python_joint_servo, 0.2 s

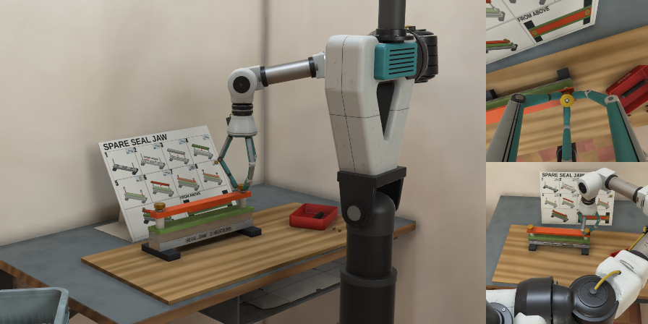R joints 85 51 -97 85 -93 79 0, 557 -256 149, 0 0 -100, -81 -58 0, 24, tips 0 -18 198, 16 9 199, -16 9 199. Torso joints 475. Base. Camera -739 1330 674, 62 -76 -22, -77 -63 0
arm.servo_j([1.479, 0.883, -1.692, 1.491, -1.625, 1.373, -0.005])
arm.gripper.move(0.024)
arm.move_thumb(0.000, -0.018, 0.198)
arm.move_index(0.016, 0.009, 0.199)
arm.move_middle(-0.016, 0.009, 0.199)
torso.move(0.475)
base.move(0.000, 0.000, 0.000)

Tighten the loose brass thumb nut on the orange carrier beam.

arm.servo_j([1.470, 0.883, -1.677, 1.486, -1.628, 1.382, 0.645])
arm.gripper.move(0.009)
arm.move_thumb(0.000, -0.006, 0.194)
arm.move_index(-0.004, -0.001, 0.192)
arm.move_middle(0.002, -0.001, 0.192)
